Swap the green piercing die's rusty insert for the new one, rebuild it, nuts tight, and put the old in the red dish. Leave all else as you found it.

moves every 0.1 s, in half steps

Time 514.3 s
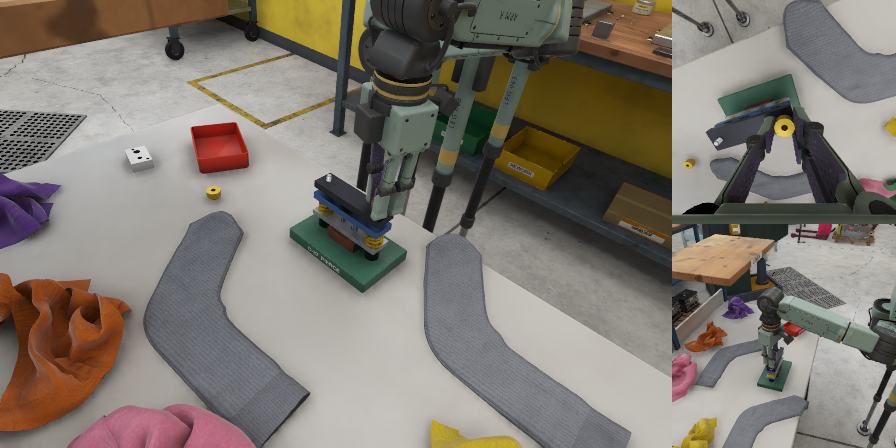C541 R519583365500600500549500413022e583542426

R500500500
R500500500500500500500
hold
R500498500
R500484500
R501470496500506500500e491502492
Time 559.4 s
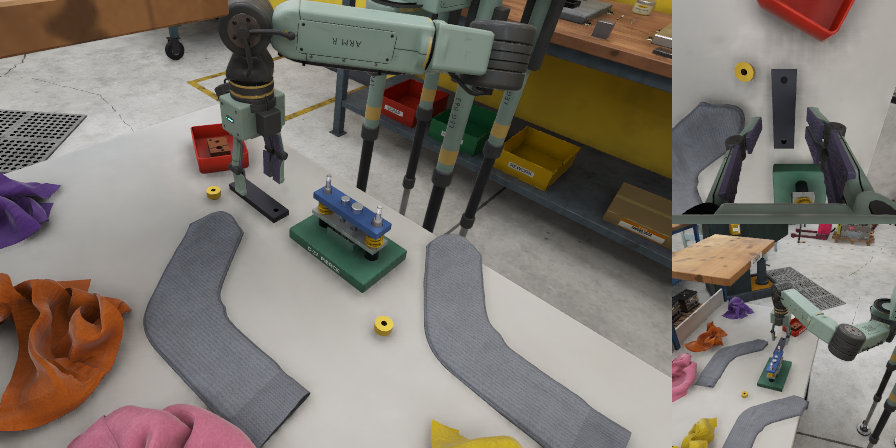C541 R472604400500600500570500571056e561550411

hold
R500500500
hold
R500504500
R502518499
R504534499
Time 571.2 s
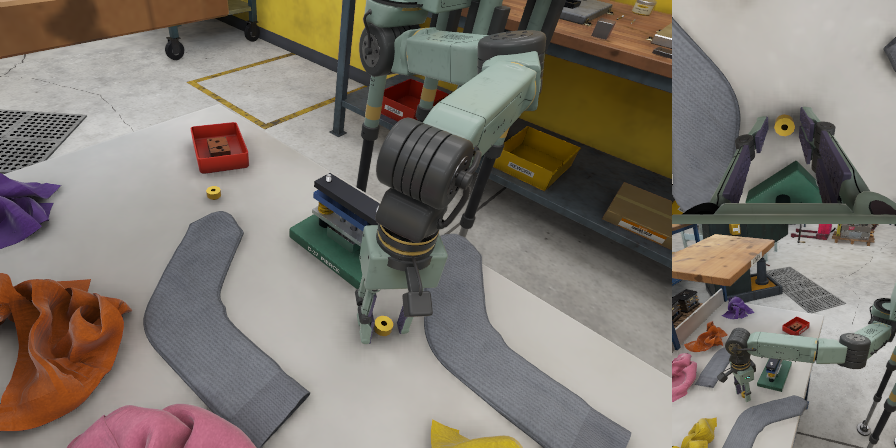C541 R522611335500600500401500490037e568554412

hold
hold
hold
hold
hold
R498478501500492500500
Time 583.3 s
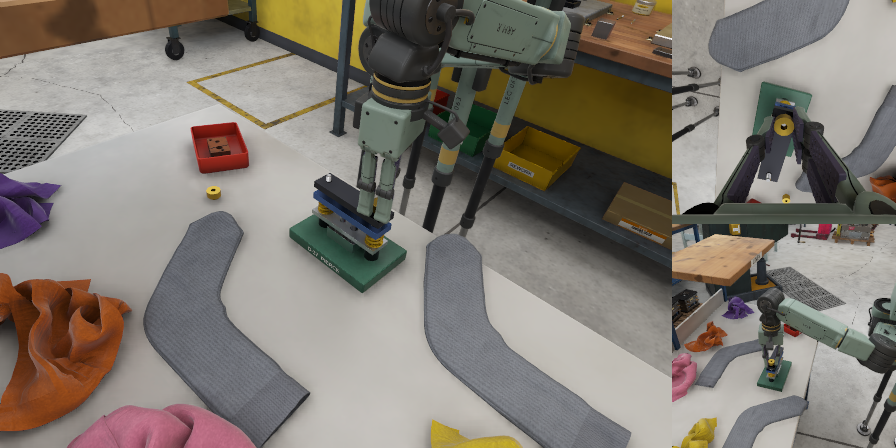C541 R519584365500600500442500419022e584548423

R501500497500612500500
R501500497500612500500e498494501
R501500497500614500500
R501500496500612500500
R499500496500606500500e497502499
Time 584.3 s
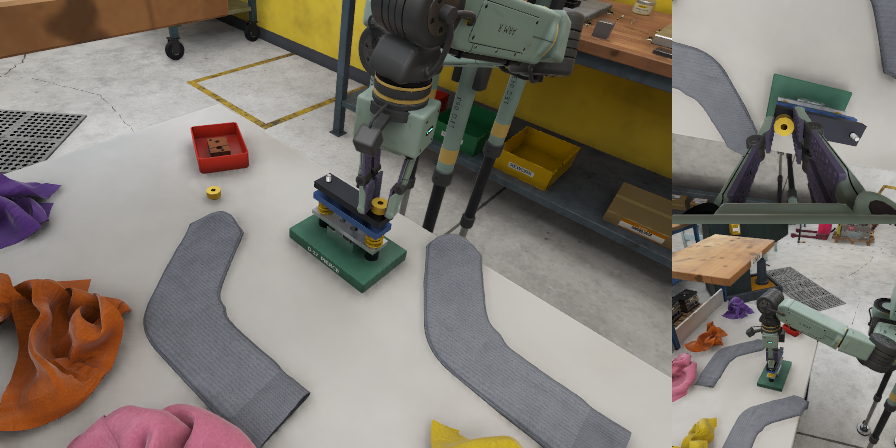C541 R520584365500600501416500555022e584548423

R499500496498542501500
R499500496498566501500e499494503
R497500497498594501500e499488504
R497500497498608501500
R497500497498614501500e500500500
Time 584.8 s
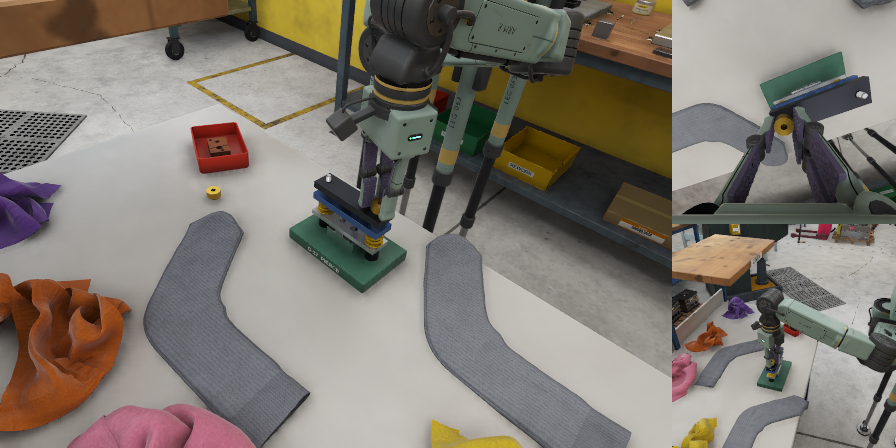C541 R520585364500600501468500595022e584548423

R497500497498612501500e499494503
R497500497498614501500
R496500499501614502500e500500500
R496500499501612502500e501494502
R496500499501612502500
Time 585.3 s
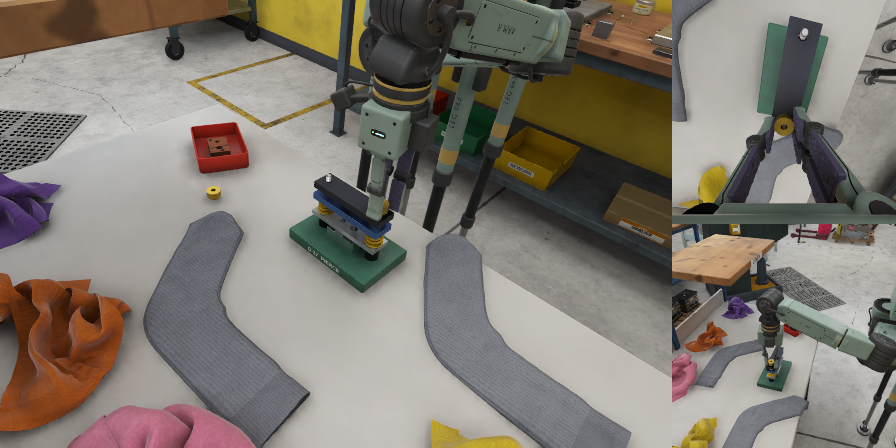C541 R520585364500600500562500578022e583548423

R496500499501612502500e499508496
R496500501501612502500e501496504
R496500501501614502500
R496500501500614500500
R498500501501612502500e501514496
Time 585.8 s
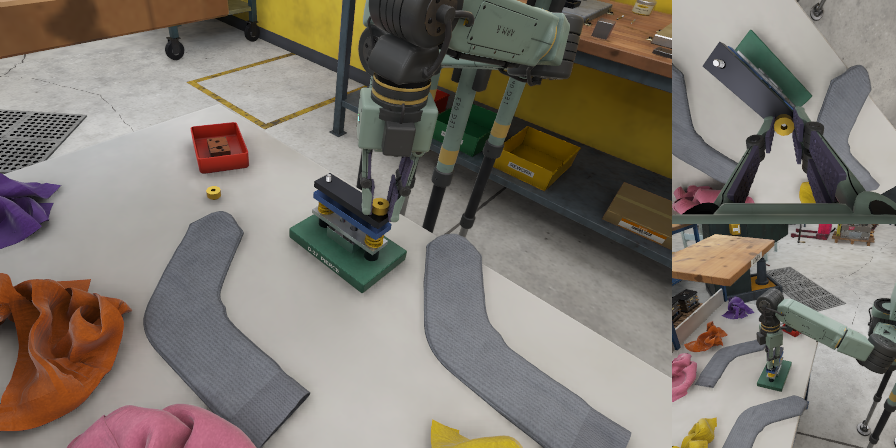C541 R519585364500600500600500491022e583550422

R499500503501614502500e501492504
R499500503500604500500
R499500503500568500500
hold
hold
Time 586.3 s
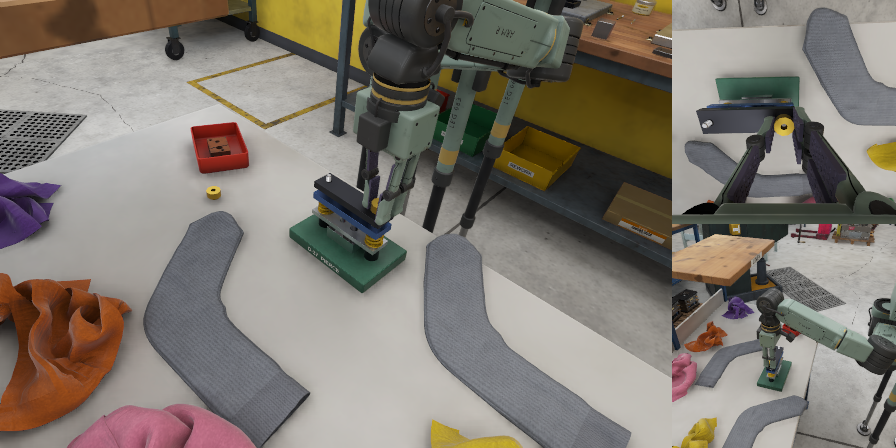C541 R519585364500600500570500428022e583550422

hold
R501500502500500500510
R501500502500500500509
hold
hold
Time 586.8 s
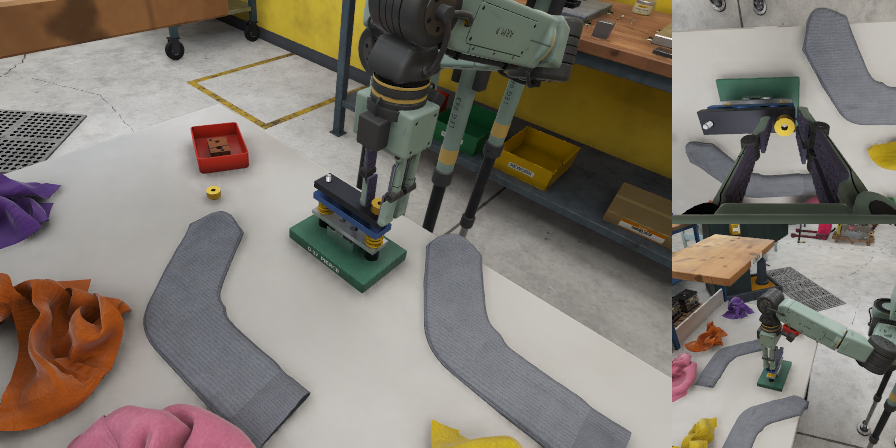C541 R519585364500600500569500428031e584550422

R500500500500476500500
R500500500500434500500
R499500498500400500500
R499500498501388502500e499474511
R500500500501388502500
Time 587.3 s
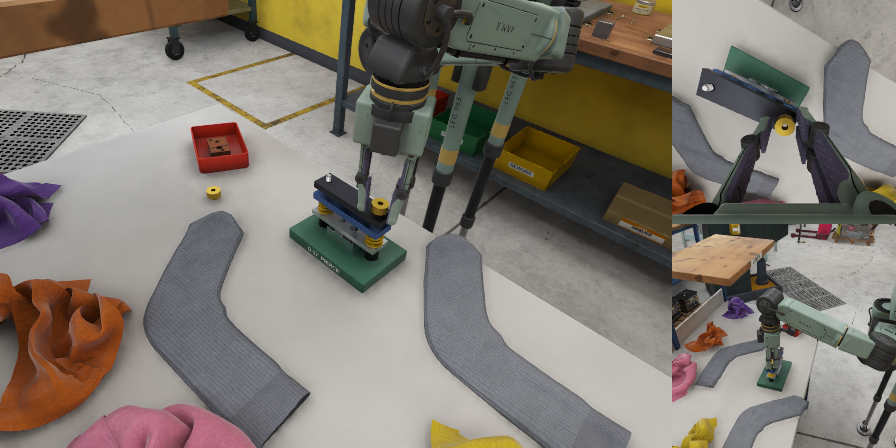C541 R519585364500600500598500479032e583546424

R500500500500386500500
R500500500500388500500
R500500500500388500500e499492503
R502500499500386500500
R499500498500388500500e501508496
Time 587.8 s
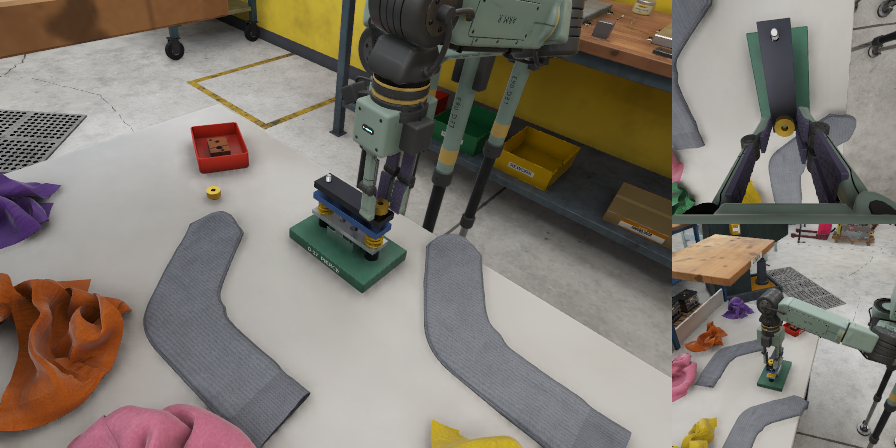C541 R519585364500600500570500571032e583542426

R500500500500388500500
R500500500500388500500e501498502
R502500499500388500500e502506499
R500500500500386500500
R500500500500388500500e501500502
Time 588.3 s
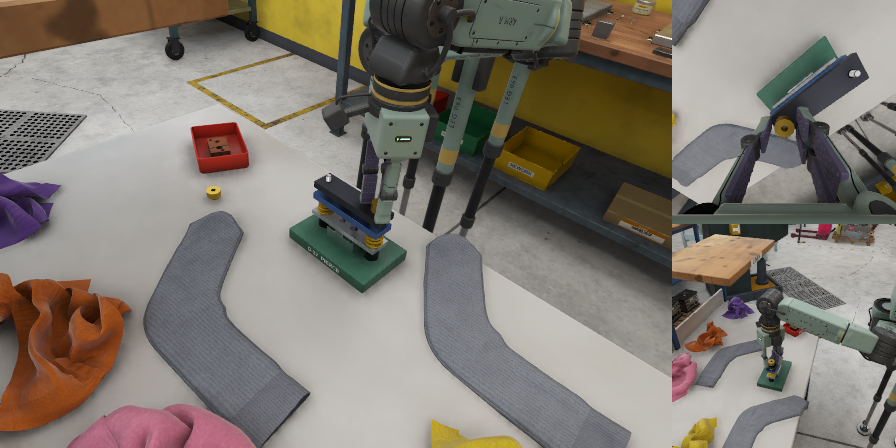C541 R519585364500600500478500598032e583542425

R502498499500388500500e502504499
R500500500500386500500
R500500500500388500500e502502499
R501500502500390500500e502504499
R500502500500390500500
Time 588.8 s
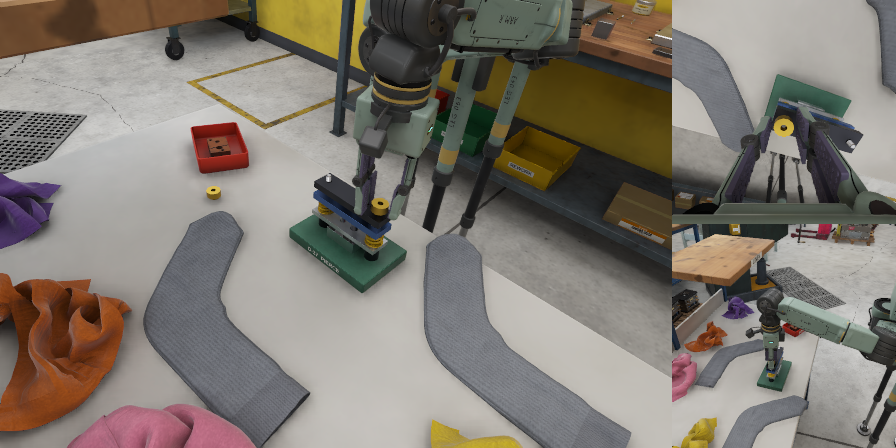C541 R519585364500600500406500534032e583543425

R500500500500388500500e500500500
R501498502500388500500
R501500502500388500500e501510496
R500500500500386500500e499506496
R498502501500388500500
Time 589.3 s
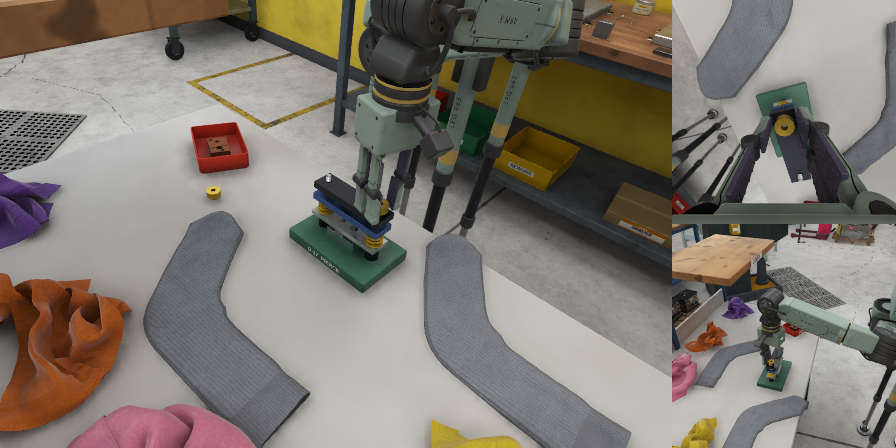C541 R519585364500600500420500440032e583543425

R500500500500386500500e499500498
R498498501500388500500
R498500501500386500500e500500500
R500500500500386500500e497498499
R500500500500386500500e500500500
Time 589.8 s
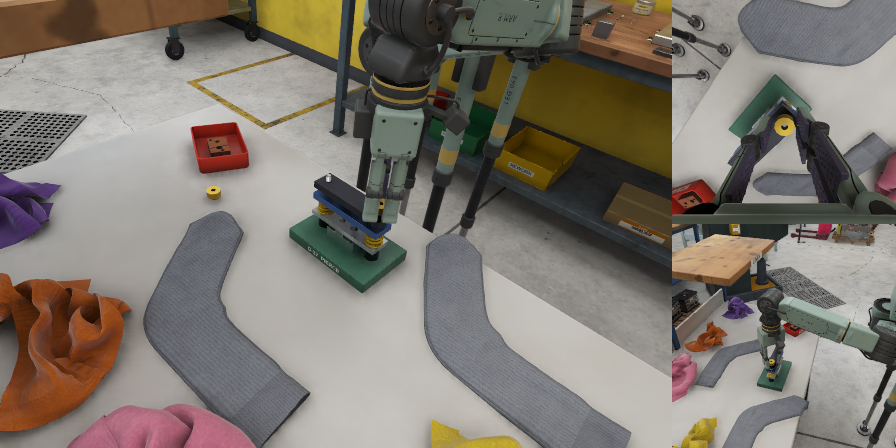C541 R519585365500600500507500400032e583542426

R499500498500410500500
R500500500500452500500
hold
hold
hold
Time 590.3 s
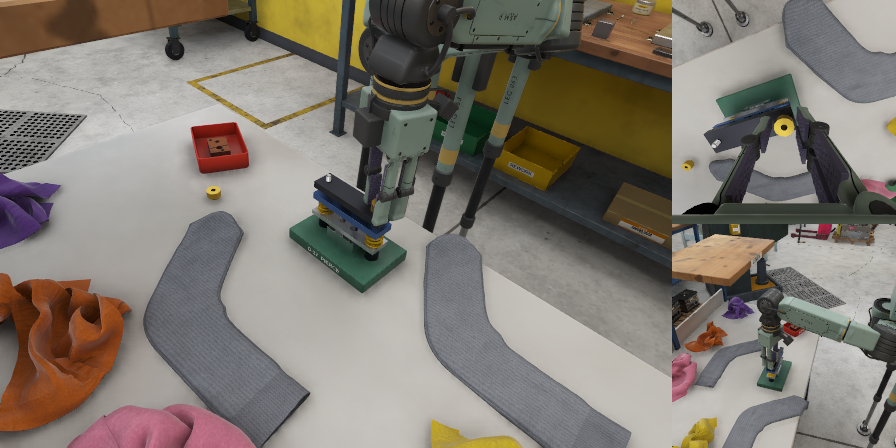C541 R519585364500600500546500411032e583541426

R498500501500500500483
hold
R500500500
hold
hold
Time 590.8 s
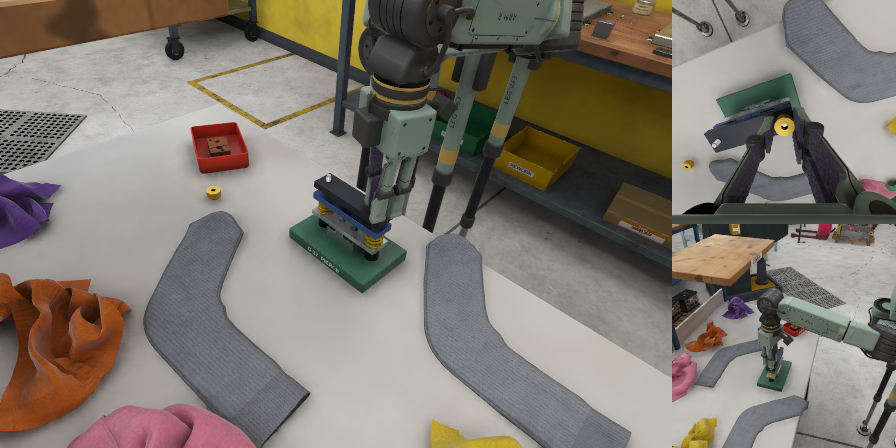C541 R519585364500600500546500411022e583541426

hold
R500500500500524500500
R500500500500566500500
R500500500500600500500
R502500499500612500500
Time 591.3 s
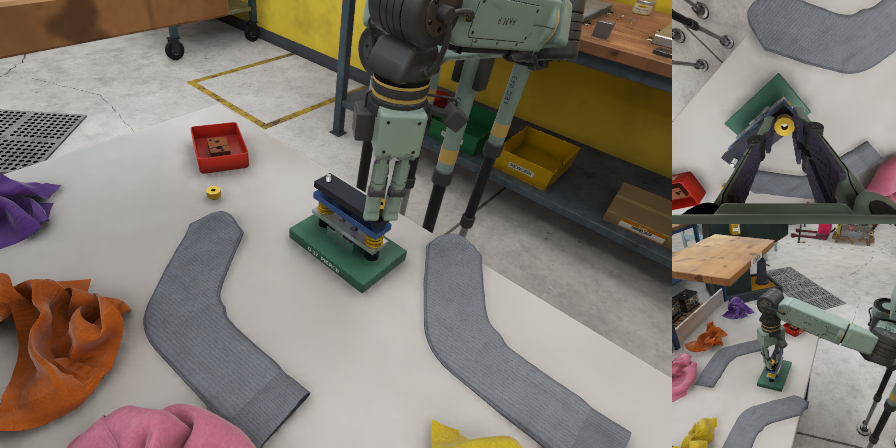C541 R519585365500600500499500400022e583543425

R502500499500612500500
R502500499500614500500
R501500497500596500500
R501500497500568500500e499520492
R501500497500546500500
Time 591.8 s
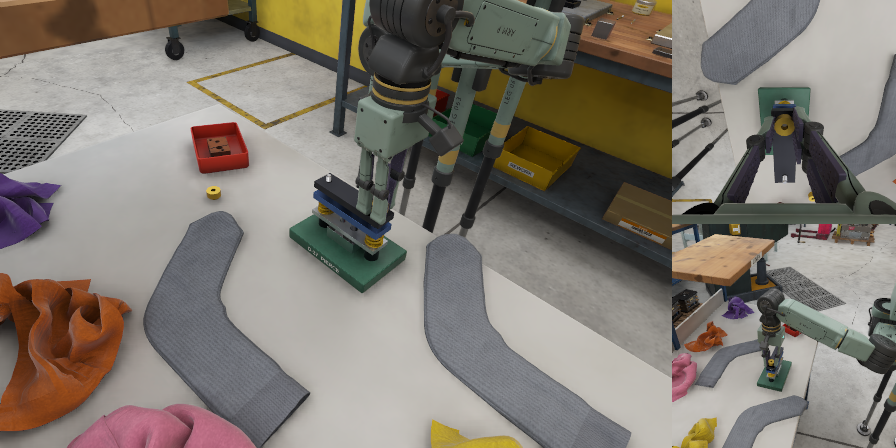C541 R519585365500600500427500432022e584549423

R499500498500538500500e499490503
R499500498500536500500e498480507
R499500498500536500500
R501500497500552500500
R501500497500580500500
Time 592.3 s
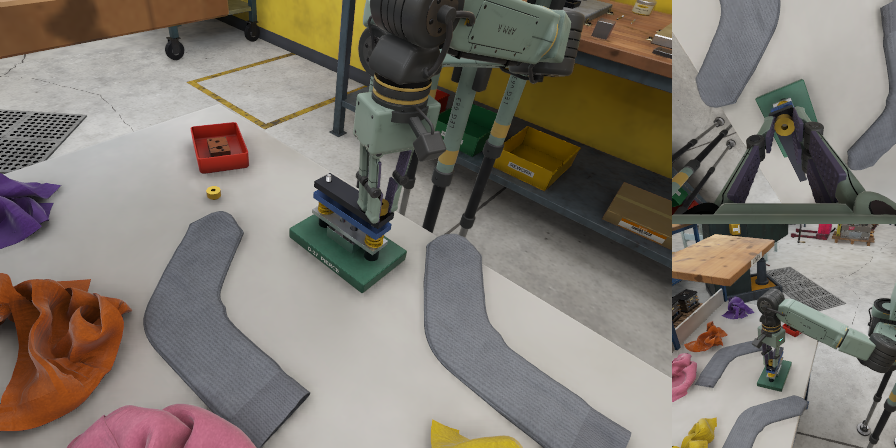C541 R520585365500600500406500466022e584548423

R499500498500602500500e498496501
R499500496500612500500
R499500496500612500500e497502497
R499500496500612500500e498492501
R497500497500612500500
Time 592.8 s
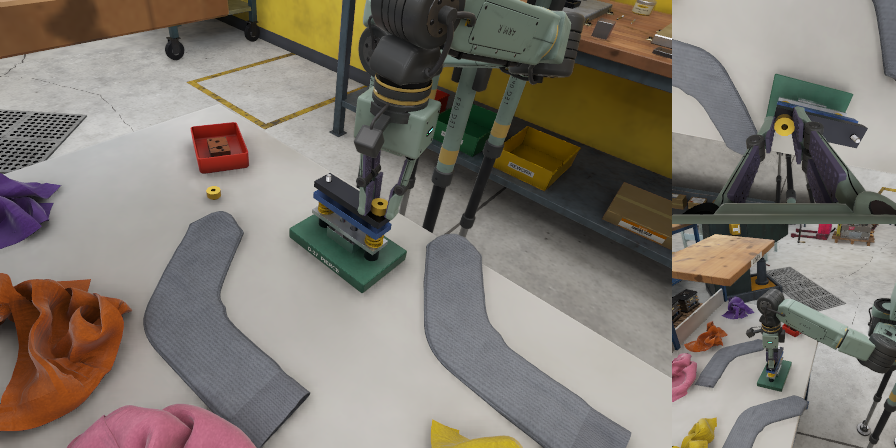C541 R520585364500600500419500559022e584549423

R497500497500614500500e497504497
R497500499500614500500e499494503
R497500499500612500500
R497500499500614500500
R496500499500612500500e498498501
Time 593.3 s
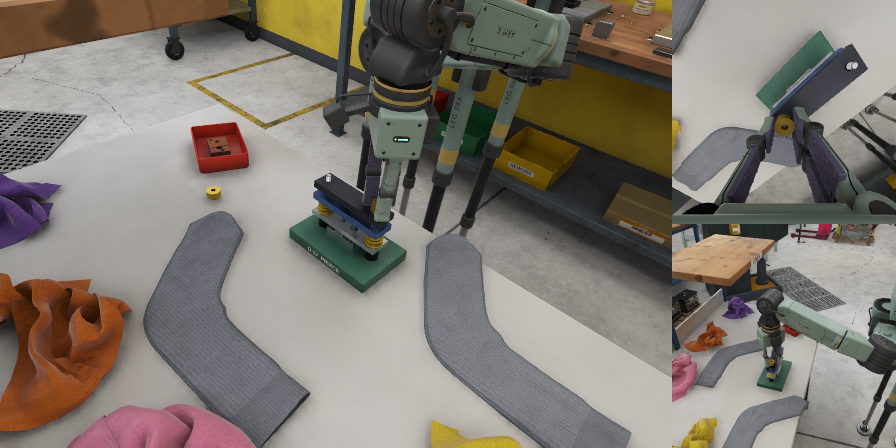C541 R520585364500600500507500600022e584549422

R496500499500614500500e499490503
R496500501500610500500
R496500501500612500500e500498500
R496500501500614500500e499494503
R498500501500596500500
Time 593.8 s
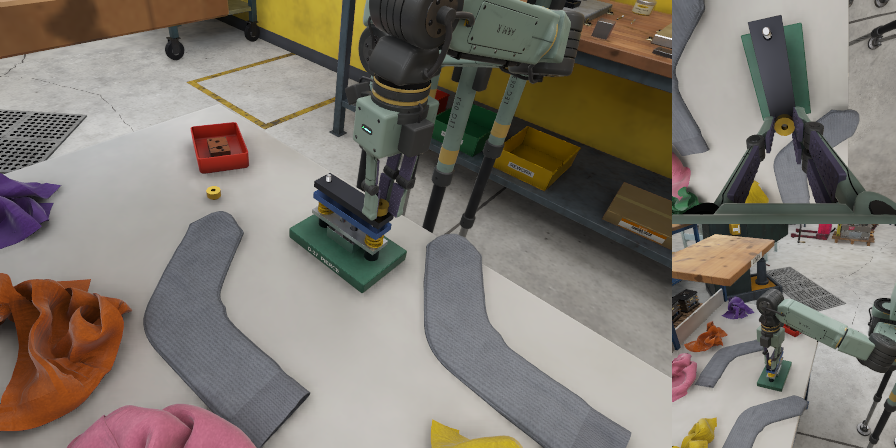C541 R519585364500600500586500550022e584548423

R498500501500570500500
R500500500500472500500
hold
hold
hold
hold
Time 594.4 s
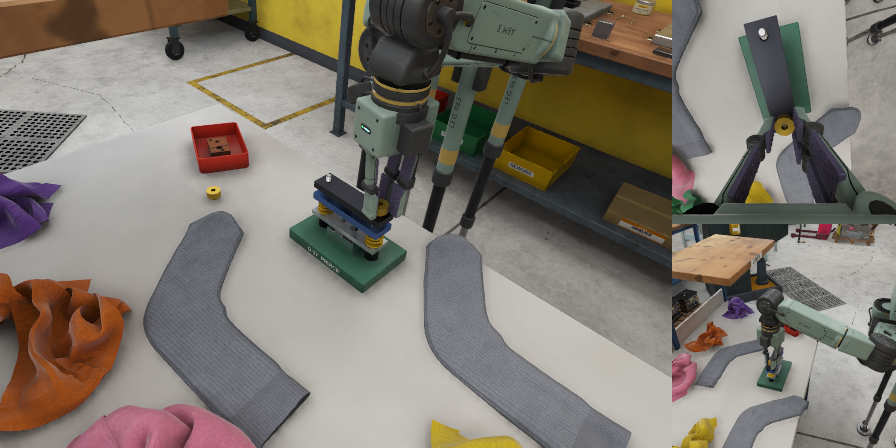C541 R519585364500600500584500555022e584548423

R500500500500528500500
R500500500500552500500
R500500500500544500500
R500500500500520500500
hold
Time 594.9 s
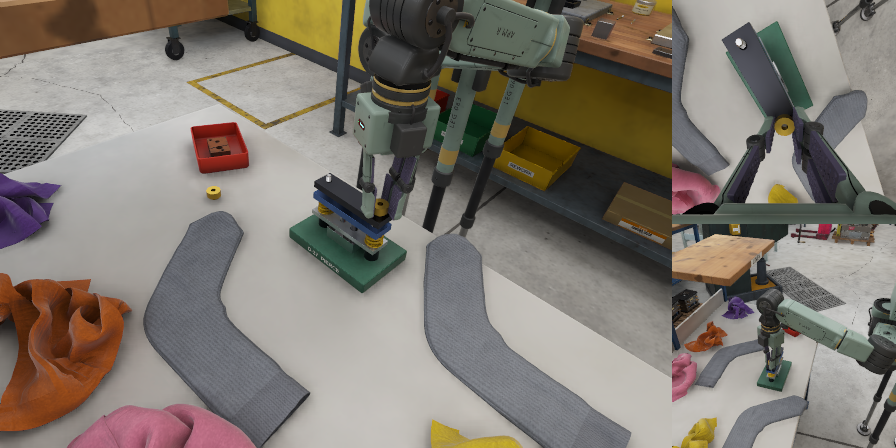C541 R519585364500600500595500532022e584550422

hold
R500500500500524500500e500484506
R500500500500544500500e501480508
R500500500500538500500
hold
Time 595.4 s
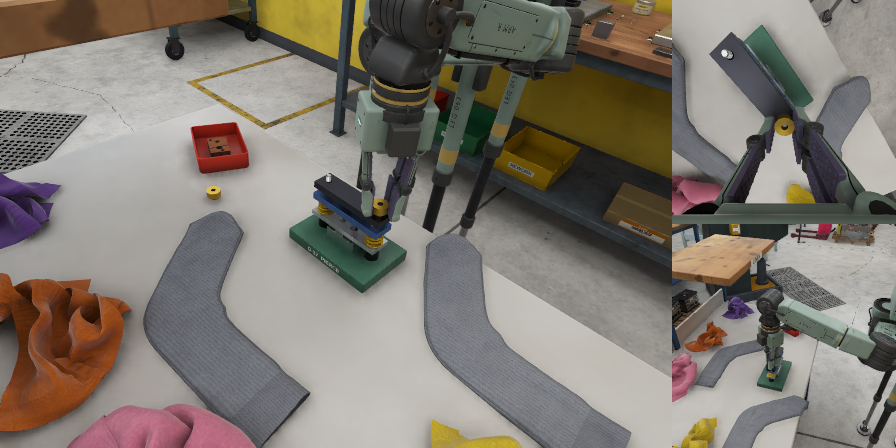C541 R519585364500600500599500513022e584547423

hold
hold
R500500500500502500513
hold
hold
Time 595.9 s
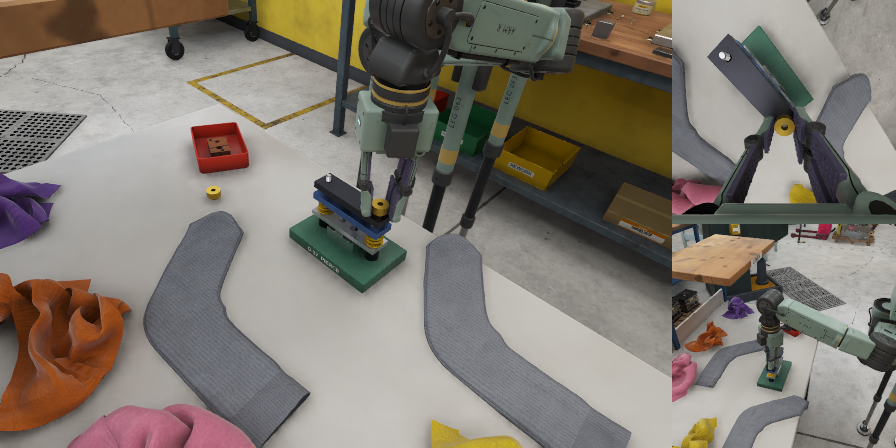C541 R519585364500600500599500511030e584547423

hold
hold
hold
R500488500
R500468500
R484456510500486500500
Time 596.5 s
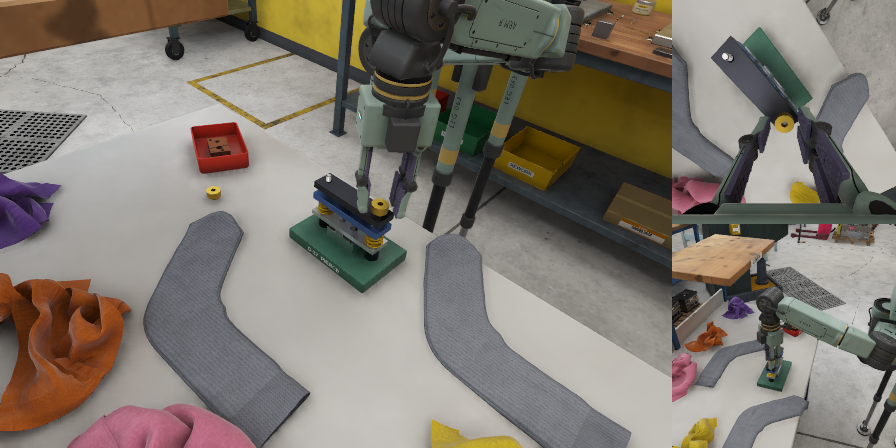C541 R519582364500600500599500511035e583546423

R454460526500460500500
R423472541500440500511e465472491
R407490549500432500500e458482483
R400504553500430500500e454490477
R400512553500432500500
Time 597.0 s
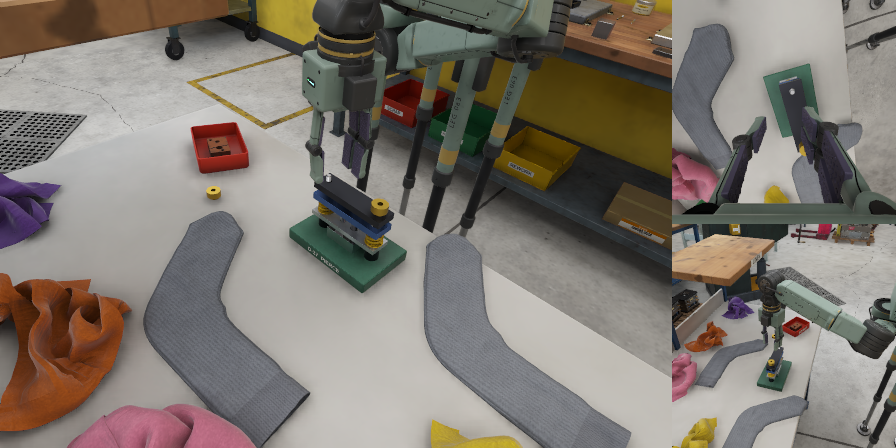C541 R501577374500600500583500556046e574540421

R398516554500434500500
R400522553501436502500
R402530552501436502500e445504474
R404536552501436502500e442512471
R405542551501436502500e437520469
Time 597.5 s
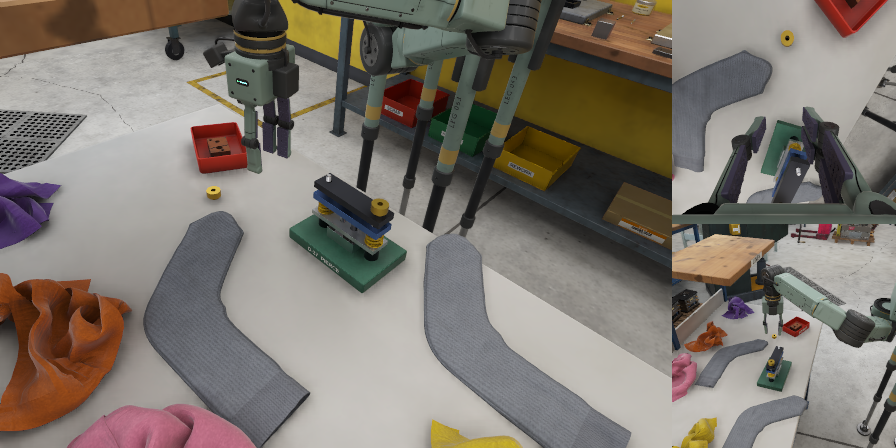C541 R475583388500600500539500592046e560538415

R409546550500436500500e436520473
R410556547501432502500e432522474
R417564543501430502500e438536472
R438564534501440502500e452536478
R463560521500456500500e472528486
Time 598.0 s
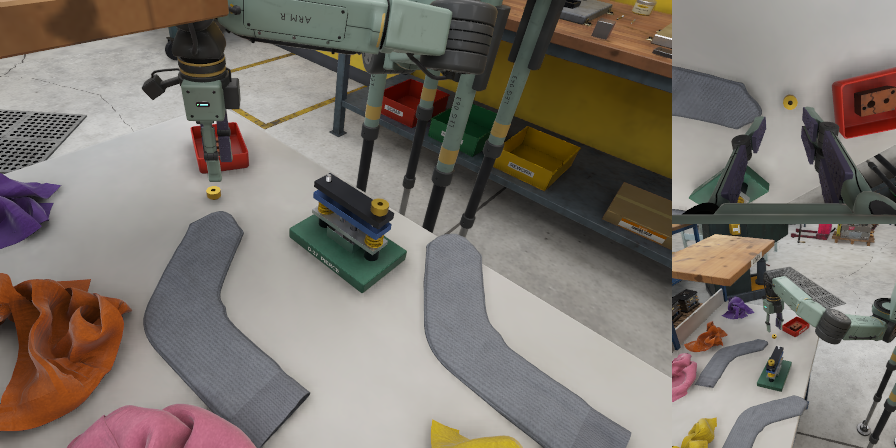C541 R454597399501600501484500599046e544545409

R482542508498472501500
R494518502
R500504500501496502500
R502500499
hold
